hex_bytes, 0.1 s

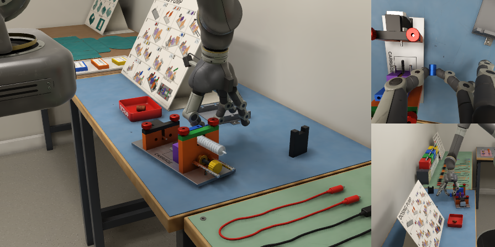R 47 426 1019, -8 99 15, 81 -3 59, 13, tips 0 -21 176, 30 110 169, 0 16 178, -30 100 174. Camera 494, -1 38 92, 100 2 0

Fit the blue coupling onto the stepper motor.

8637017F88138D3800FFD800800800800800800800800800800800800
